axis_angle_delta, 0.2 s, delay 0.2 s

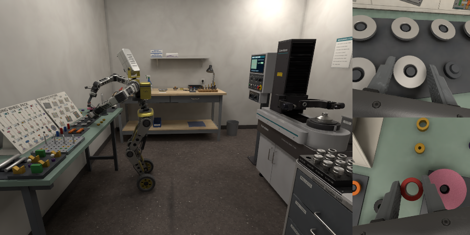R 550 -134 98, 47 14 -87, 28 -96 -1, 33. L 471 265 1, 71 -29 -64, -39 -92 0, 50. Base. Camera -49 2057 501, -16 -95 -27, -99 17 0

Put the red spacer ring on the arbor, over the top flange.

right position: -6.3 3.4 7.6; rotation: 0.01 0.09 -1.00 5.6; gripper: 0.0
left position: 0.0 0.0 0.0; rotation: 0.13 0.93 0.34 0.1; gripper: 4.0
base: 0.0 0.0 0.0
